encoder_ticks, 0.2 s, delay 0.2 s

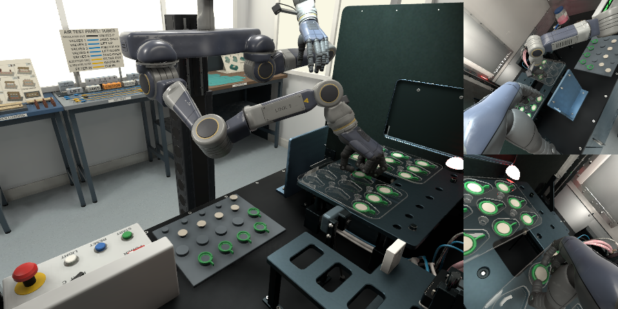R joints -5 74 -54 58 38 -76 27, 627 88 944, -1 0 -100, 92 40 -1, 17, tips 18 24 107, 17 68 108, 6 45 62, -10 42 56, -22 42 51. L joints 75 103 -27 116 117 -103 31, 311 213 1175, 0 0 -100, -89 46 0, 96, tips 15 12 123, 21 -106 124, 4 -106 125, -13 -107 122, -28 -104 102. Torso joints 519. Base. Camera 937 -563 1323, -72 54 -44, 60 80 0
1989,2885,1439,2705,2481,1178,2353,17,18,24,107,17,68,108,6,45,62,-10,42,56,-22,42,51,2897,3223,1736,3365,3381,877,2399,96,15,12,123,21,-106,124,4,-106,125,-13,-107,122,-28,-104,102,519,0,0,2048

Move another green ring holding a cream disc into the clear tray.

1992,2876,1436,2709,2475,1187,2355,2,18,31,105,18,61,106,7,44,63,-11,42,56,-21,41,51,2897,3222,1736,3365,3380,877,2398,96,15,12,123,21,-106,124,4,-106,125,-13,-107,122,-28,-104,102,519,0,0,2048
